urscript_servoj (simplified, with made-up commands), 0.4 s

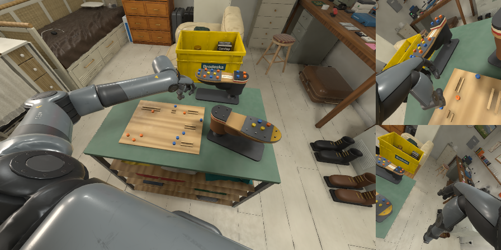R joints 61 91 -13 111 92 -99 38, 505 -335 1282, 0 0 -100, 100 0 0, 96, tips 17 -13 122, 29 106 123, 6 107 125, -18 107 121. L joints 41 64 -49 102 57 -51 26, 644 240 870, 0 1 -100, -93 37 0, 13, tips 17 -25 107, 26 -67 109, 6 -44 75, -13 -40 66. Torso joints 620. Base. Head 21 53. Camera 120 27 1367, 57 22 -79, 36 -93 0
right: servoj([1.0632, 1.5863, -0.2193, 1.9449, 1.6077, -1.7332, 0.6684])
right: rq_move(0)
right: set_thumb([0.017, -0.013, 0.122])
right: set_index([0.029, 0.106, 0.123])
right: set_middle([0.006, 0.107, 0.125])
right: set_ring([-0.018, 0.107, 0.121])
left: servoj([0.7179, 1.1158, -0.8567, 1.7747, 0.9908, -0.8979, 0.4466])
left: rq_move(219)
left: set_thumb([0.017, -0.025, 0.107])
left: set_index([0.026, -0.067, 0.109])
left: set_middle([0.006, -0.044, 0.075])
left: set_ring([-0.013, -0.040, 0.066])
set_torso([0.620])
set_base([0.000, 0.000, 0.0000])
set_head([0.3685, 0.9181])

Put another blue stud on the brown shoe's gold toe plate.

left: servoj([0.6985, 1.0731, -0.8788, 1.5014, 1.2291, -0.7408, 0.0069])
left: set_index([0.025, -0.067, 0.109])
left: set_ring([-0.013, -0.040, 0.067])
set_base([0.000, 0.000, 0.0002])
